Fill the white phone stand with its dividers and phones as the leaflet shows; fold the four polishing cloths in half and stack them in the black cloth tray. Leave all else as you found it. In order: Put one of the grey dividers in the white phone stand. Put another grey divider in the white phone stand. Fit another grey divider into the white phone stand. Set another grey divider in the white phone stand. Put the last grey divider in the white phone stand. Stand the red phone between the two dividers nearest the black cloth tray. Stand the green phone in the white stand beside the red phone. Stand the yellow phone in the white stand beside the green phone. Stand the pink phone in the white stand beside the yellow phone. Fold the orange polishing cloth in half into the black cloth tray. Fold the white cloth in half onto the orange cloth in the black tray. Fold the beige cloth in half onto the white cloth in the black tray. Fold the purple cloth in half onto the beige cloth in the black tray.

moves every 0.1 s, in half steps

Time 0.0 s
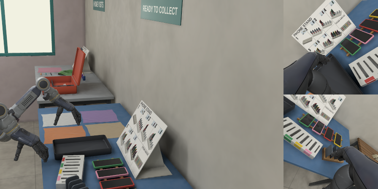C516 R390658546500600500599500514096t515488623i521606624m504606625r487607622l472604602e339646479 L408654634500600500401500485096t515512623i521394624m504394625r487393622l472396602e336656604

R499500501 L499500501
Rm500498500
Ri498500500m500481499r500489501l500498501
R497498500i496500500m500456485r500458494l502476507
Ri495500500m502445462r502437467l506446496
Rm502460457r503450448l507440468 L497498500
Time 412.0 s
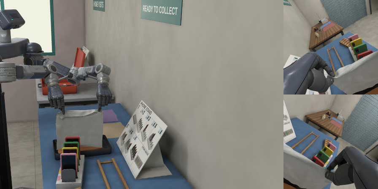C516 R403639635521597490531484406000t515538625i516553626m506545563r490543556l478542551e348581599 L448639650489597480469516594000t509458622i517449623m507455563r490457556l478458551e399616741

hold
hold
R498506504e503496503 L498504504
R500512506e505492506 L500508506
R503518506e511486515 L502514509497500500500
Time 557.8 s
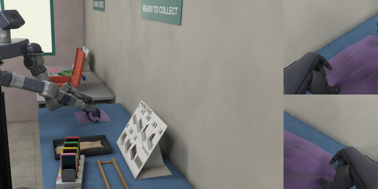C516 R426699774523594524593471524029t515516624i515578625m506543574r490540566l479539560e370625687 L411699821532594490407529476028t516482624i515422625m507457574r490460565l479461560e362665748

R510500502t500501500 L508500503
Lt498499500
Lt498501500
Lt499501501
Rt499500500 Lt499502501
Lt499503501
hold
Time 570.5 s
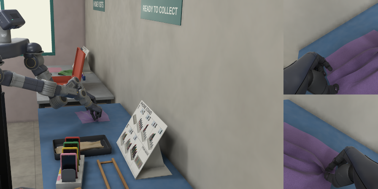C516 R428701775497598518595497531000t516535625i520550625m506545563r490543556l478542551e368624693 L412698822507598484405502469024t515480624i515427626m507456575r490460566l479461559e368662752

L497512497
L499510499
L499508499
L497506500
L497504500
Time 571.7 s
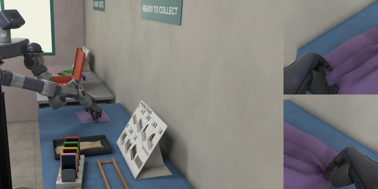C516 R428701775497598518595497531000t516535625i520550625m506545563r490543556l478542551e367624693 L412701822507599484405502469022t515479624i515429626m507456574r490460566l479461559e367663752

L499500499i500506500
Lt500495500i500506500
Lt500495500i500506500
Lt500494500i500506500
Lt500493500i500507500
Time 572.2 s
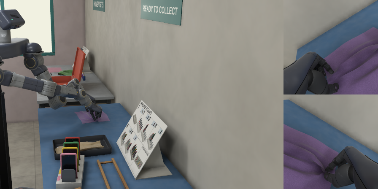C516 R428701775497598518595497531000t516535625i520550625m506545563r490543556l478542551e367624693 L412701822507599484405501469016t515477625i515438626m507456574r490460566l479461559e367663752

Lt500497499i501507499
Lt500498499i501507499
Li501506500
hold
Li501505500
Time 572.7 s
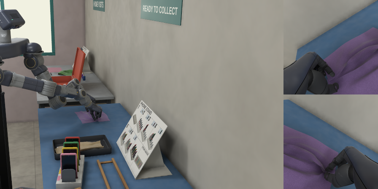C516 R428701775497598518595497531000t516535625i520550625m506545563r490543556l478542551e367624693 L412701822507599484405502469011t515477625i516446626m507456574r490460566l479461559e367663752

Li501506499
Li501506498
Lt500494499i500504499
Lt501487498i501507497m500501498r500500498l500500499
Lt501483496i501509496m500500497r500500497l501500497
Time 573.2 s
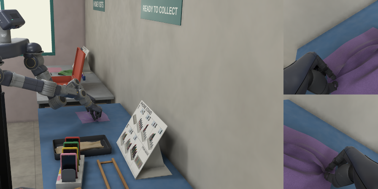C516 R428701775497598518595497531000t516535625i520550625m506545563r490543556l478542551e368624693 L412701822507599484405502469001t515472624i518456623m507456573r490460565l479461559e367663752

L499500499t501485497i502509496m500500497r500500497
Lt501485496m500500497r500500497l501499497
L499498499i502508496m500500497r500500497l501500497
L499496499t501485497m500500497r500500497l500500498
L499494499i502509496m500500497r500500497l500500498
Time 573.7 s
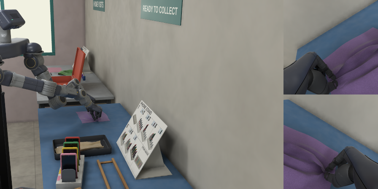C516 R428701775497598518595497531000t516535625i520550625m506545563r490543556l478542551e368624693 L412701822507599484405502469000t515471624i518457623m507456568r490460560l479461554e367663752

L499492499t501485496m500500497r500500497l500500498
Lt501484496m500500497l500499498
Lm500500497r500499498
Lm500500497l500499499
Lm500499498l500499499
Lr499499499
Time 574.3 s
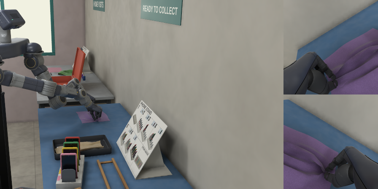C516 R428701775497598518595497531000t516535625i520550625m506545563r490543556l478542551e368624693 L412700822507599484405502469000t515470625i518456623m507456563r491459557l479459552e367663752

R499492499 L497494500m500499499l500499499
R499486499499500501500 L497488500r499499499
R497484497 L499484499r500498499
R496484498 L499484499
R499482499 L499484499
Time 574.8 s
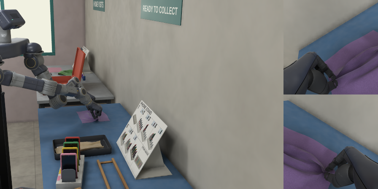C516 R428698775496599517595498531000t516535625i520550625m506545563r490543556l478542551e369623692 L412698822507599484405502469000t515470625i518456623m507455562r490457556l478458551e368662752

R499482499 L496484498
R496484498 L496484498
R496486498 L497486500
L499492499
hold
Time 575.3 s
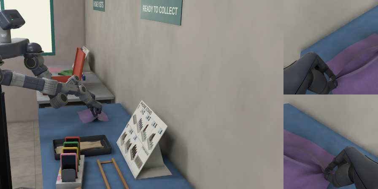C516 R428694775496598517595498531000t516535625i520550625m506545563r490543556l478542551e370621691 L412694822507599484405502469000t515470625i518456623m507455562r490457556l478458551e368662753

hold
hold
hold
R497492497e504490499 L499492499
R497484497 L499484499
R497474497 L499474499
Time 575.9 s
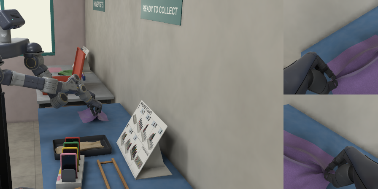C516 R428692775496599517595498531000t516535625i520550625m506545563r490543556l478542551e371619690 L412692822507599484405502469000t515470625i518456623m507455562r490457556l478458551e369661753

R496468496 L499468499e520490504
R496462496 L499462499
R495458494500500503500 L499458499499500501500
R495454494 L499456499
R493454495e512474489 L500454497
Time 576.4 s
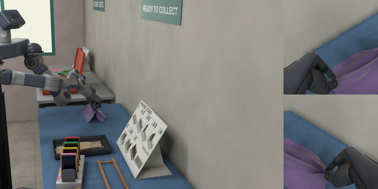C516 R427682774495598517595499531000t516535625i520550625m506545563r490543556l478542551e374614686 L412683822506598484405501469000t515470625i518456623m507455562r490457556l478458551e374658755

R495456494e510470488 L499454496500502500500
R495454491499502501500 L499454493
R495456488 L500456492
R495456488 L500456492500502503500
R496456487500502500500 L499456490
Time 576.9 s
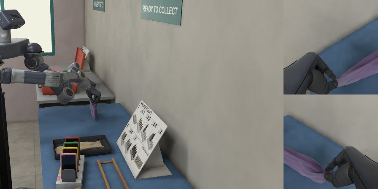C516 R426669772495599516595500530000t516535625i520550625m506545563r490543556l478542551e377607682 L413669820505599484404500470000t515470625i518456623m507455562r490457556l478458551e379654757

R498456486 L502456487500502500500
R497458481500504500500 L505458482499504499500e521480500
R496462474500506500500 L507462478500506500500
R496468469500508500500e508476473 L511468471500510500500
R496476460501510501500e509478465 L513474467500510500500
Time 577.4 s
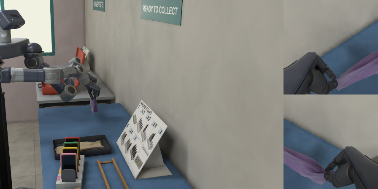C516 R426659765496598517597500524000t516535625i520550625m506545563r490543556l478542551e379601675 L415659815504599483403500476000t515470625i518456623m507455562r490457556l478458551e383650757

R495482456500512500500 L516480464500512500500
R495486456500514500500 L517486460500514500500
R493490457500514500500 L519490458500514500500
R493494457500512500500 L519494458499514499500
R495496456500512500500 L519496458499514499500
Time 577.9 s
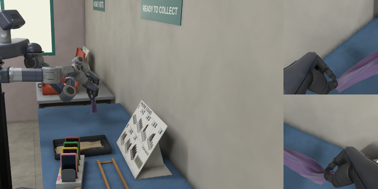C516 R425657755498598517599500513000t516535625i520550625m506545563r490543556l478542551e381598665 L420657805502598483401500487000t515470625i518456623m507455562r490457556l478458551e384649752

R493498457499514501500e501490472 L517496460500514500500
R493498463499512501500e501490477 L514496462500512500500
R494498470500510500500e500492476 L511498471500510500500
R497498476500508500500 L508498479500506500500
R496498484 L506498483499504499500
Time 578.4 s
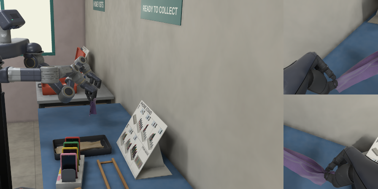C516 R424656745499598517600500502000t516535625i520550625m506545563r490543556l478542551e381596659 L425656796500598483400500498000t515470625i518456623m507455562r490457556l478458551e382650748

R498498491500502500500 L502498490
hold
hold
hold
hold
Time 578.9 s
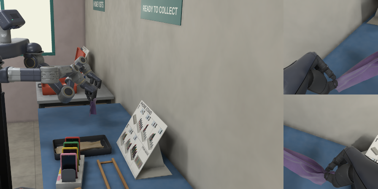C516 R424656744500598517600500502000t516535625i520550625m506545563r490543556l478542551e381596658 L425656795501598482400500498000t515470625i518456623m507455562r490457556l478458551e382650748

hold
R497500500 L497500500
hold
hold
hold
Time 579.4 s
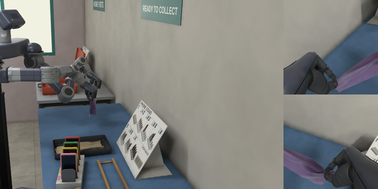C516 R424656745500598517600500502000t516535625i520550625m506545563r490543556l478542551e381596658 L425656795501598482400500498000t515470625i518456623m507455562r490457556l478458551e382650748

hold
hold
hold
hold
R496498493500502500500 L502498493503504500500
R494498484500506500500 L505498485503506500500
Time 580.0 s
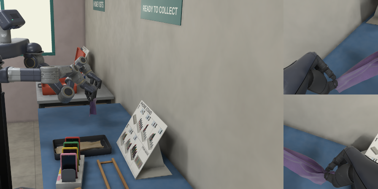C516 R424656744500598517600500501000t516535625i520550625m506545563r490543556l478542551e381596658 L425656795500599483400500499000t515470625i518456623m507455562r490457556l478458551e382650748

R494498476500508500500 L508498476500508500500
R494500470500510500500 L510498469500510500500
R495500464500512500500 L514498462500512500500
R491500460500514500500e498492474 L518500457500514500500e495496477
R491498454500516500500e497490473 L519500450499516499500e496496474
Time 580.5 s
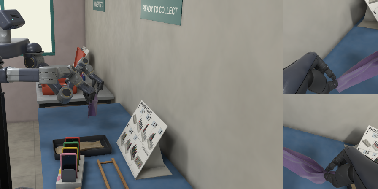C516 R423656735502598517599500489000t516535625i520550625m506545563r490543556l478542551e381596652 L430656785498599483401500511000t515470625i518456623m507455562r490457556l478458551e381650744

R491498451500516500500e496490469 L520498444499516499500
R490500450500518500500 L521498443500518500500
R488500451500518500500 L520498444500518500500
R488500454500518500500 L520498444500518500500
R487498453500518500500 L518498443500518500500
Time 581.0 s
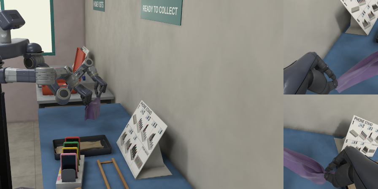C516 R421656721505598517596500473000t516535625i520550625m506545563r490543556l478542551e379595644 L436656769495598484404500528000t515470625i518456623m507455562r490457556l478458551e379649738

R487498453499518501500e494490476 L515498443499518499500
R485500454499518501500 L513498443499518499500
R484500455500518500500 L513498443501516499500
R484500455500518500500 L511500441500516500500
R484500455500518500500 L510500440500518500500
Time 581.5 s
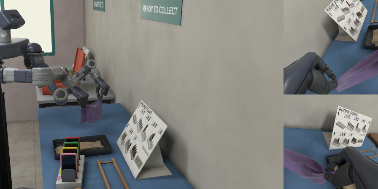C516 R417656709507598516590500457000t516535625i520550625m506545563r490543556l478542551e378594637 L440656753492598485410500543000t515470625i518456623m507455562r490457556l478458551e377649733

R482500457500518500500e493494477 L510500442500518500500e495492477
R482500457500516500500 L510498442499518499500
R482498457499516501500 L508498441499518499500
R482498460499518501500 L506498441500516500500
R482500460499518499500 L506500441500516500500
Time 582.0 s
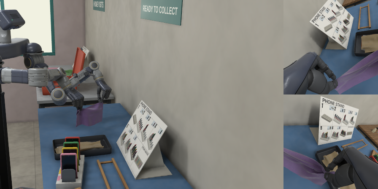C516 R413656697510598514582500442000t516535625i520550625m506545563r490543556l478542551e375593630 L443656737490599486418500558000t515470625i518456623m507455562r490457556l478458551e375647728

R483500461499516499500e491496481 L507500442499516499500
R483500461500516500500e490492480 L506498441499516499500
R483500461500518500500 L504498439500516500500
R483500461500516500500 L503500441500516500500
R485500460499516501500 L504500442500516500500
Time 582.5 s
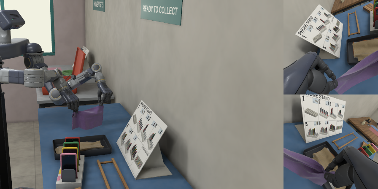C516 R409656686512598513572500430000t516535625i520550625m506545563r490543556l478542551e372593624 L445657721488598488428500570000t515470625i518456623m507455562r490457556l478458551e374646724

R485500462499516501500 L504500442500516500500
R485500462500516500500 L504500442499516499500e498484483
R486500461500514500500 L503498441499514499500
R486500461500514500500 L501500442500514500500
R488500463500514500500e484494477 L501500442500514500500
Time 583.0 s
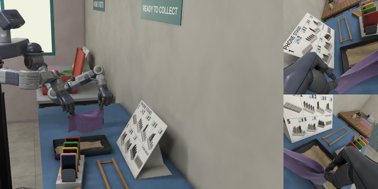C516 R405657675514598511561500421000t516535625i520550625m506545563r490543556l478542551e368593617 L446657704486598490439500580000t515470625i518456623m507455562r490457556l478458551e374642720

R490500463500514500500 L501500442499514499500
R489500461499514501500 L501500442499514499500
R488500463500514500500 L501498442499512499500
R490500463500512500500 L501500442500512500500
R491500460500512500500e480496478 L501500442500512500500
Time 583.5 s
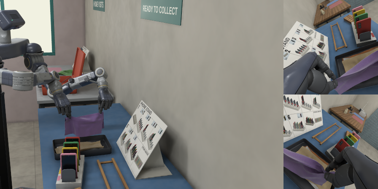C516 R403657664515598509550500414000t516535625i520550625m506545563r490543556l478542551e363593611 L447657688485598492450500587000t515470625i518456623m507455562r490457556l478458551e375638717

R489502461500512500500e478494476 L500500443499512499500
R490502463500512500500 L498500442499512499500
R492500461500512500500 L500500443500512500500
R492498461499512499500 L500500443500510500500
R493500463497512500500 L498502445499510499500e508470488
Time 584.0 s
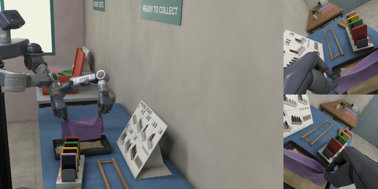C516 R401657653516598507540500408000t516535625i520550625m506545563r490543556l478542551e357593604 L447658672484598494460499592000t515470625i518456623m507455562r490457556l478458551e377632714

R493502466499510501500 L498500448499510499500
R493502469500510500500 L499500455499510499500
R493500474500508500500 L499500463500508500500
R495500480500506500500 L499498469500506500500
R496500487500506500500e492494494 L500500476499504499500
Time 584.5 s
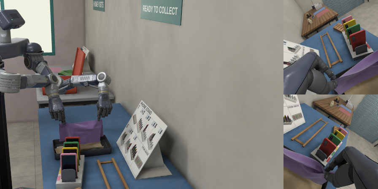C516 R400658645516598506533500405000t516535625i520550625m506545563r490543556l478542551e352593600 L447658660483598495468499595000t515470625i518456623m507455562r490457556l478458551e380625712

R496500490 L499500484499504499500
R497498494 L499498493
hold
hold
hold
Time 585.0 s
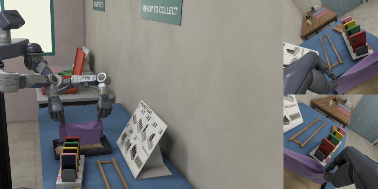C516 R400658644516599506532500405000t516535625i520550625m506545563r490543556l478542551e351592599 L448658658484599495469500595000t515470625i518456623m507455562r490457556l478458551e380624712

hold
hold
R498500504
L498500504
hold
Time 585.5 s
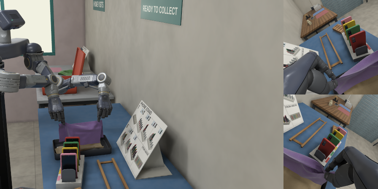C516 R400658644516599506532500405000t516535625i520550625m506545563r490543556l478542551e351592599 L448658659484599495469500595000t515470625i518456623m507455562r490457556l478458551e380624712

R500498503
hold
hold
hold
hold
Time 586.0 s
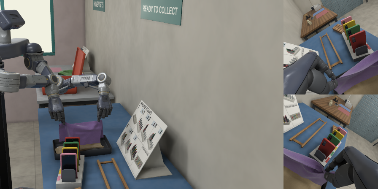C516 R400658644516599506532500405000t516535625i520550625m506545563r490543556l478542551e352592599 L448658659484599495469500595000t515470625i518456623m507455562r490457556l478458551e380624713

hold
hold
hold
hold
hold
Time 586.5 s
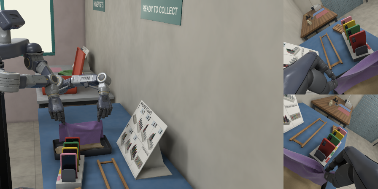C516 R400658644516599506532500405000t516535625i520550625m506545563r490543556l478542551e352592599 L448658659484599495469500595000t515470625i518456623m507455562r490457556l478458551e380624713

hold
R499500496 L499498496
R501502489499500499500 L501500489
R501506483 L501502483497500500500
R501506480497500500500 L501502480496500498500
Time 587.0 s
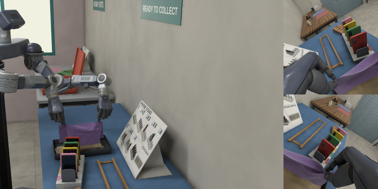C516 R401659641517598505532499405000t516535625i520550625m506545563r490543556l478542551e350592598 L448659656484598494469501595000t515470625i518456623m507455562r490457556l478458551e381622713

R503506476496500498500 L502500479496500498500
R504506478496500498500 L502502479
R502508479496500498500 L502504479496500498500
R502508479e492496497 L502504479
R501512483 L501508483
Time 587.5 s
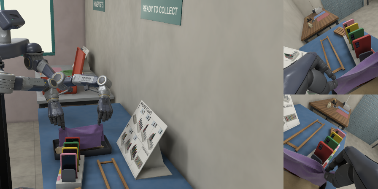C516 R402661635518598502532496405000t516535625i520550625m506545563r490543556l478542551e347592596 L449660650485598491469504595000t515470625i518456623m507455562r490457556l478458551e383618713

R501516486 L501512489
R499520496 L500516497
R498522507 L497518506
R495522515 L492520512500498500500
R494520517503500500500 L492518515503500500500
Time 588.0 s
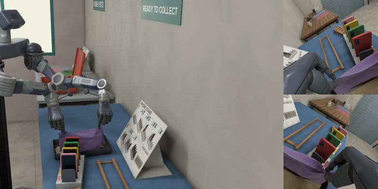C516 R402667635518598502532497405000t516535625i520550625m506545563r490543556l478542551e347595596 L449665649485598491469503595000t515470625i518456623m507455562r490457556l478458551e383619714

R492518518 L492518518
R492518518e514510509 L493516520503500500500
R492518518501500501500e514508509 L492518521
R493516520 L492516521501500501500
R493514520503500500500 L492516521501500501500
